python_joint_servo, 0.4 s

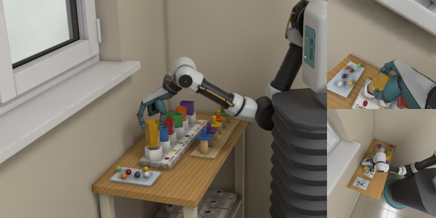R joints 18 -1 106 -8 -85 28, 526 -237 138, 9 18 -98, 89 -45 0, 41, tips 15 16 124, 24 72 125, 7 72 125, -10 43 56, -22 42 51. Torso joints 393. Base. Camera 576 1447 809, -5 -94 -34, -100 7 -5
arm.servo_j([0.322, -0.020, 1.846, -0.145, -1.489, 0.497])
arm.gripper.move(0.041)
arm.move_thumb(0.015, 0.016, 0.124)
arm.move_index(0.024, 0.072, 0.125)
arm.move_middle(0.007, 0.072, 0.125)
arm.move_ring(-0.010, 0.043, 0.056)
arm.move_little(-0.022, 0.042, 0.051)
torso.move(0.393)
base.move(0.000, 0.000, 0.000)

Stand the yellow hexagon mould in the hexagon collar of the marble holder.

arm.servo_j([0.291, -0.035, 1.792, -0.176, -1.406, 0.485])
arm.gripper.move(0.025)
arm.move_thumb(0.015, 0.025, 0.123)
arm.move_index(0.024, 0.068, 0.125)
arm.move_middle(0.007, 0.068, 0.124)
arm.move_little(-0.021, 0.041, 0.051)
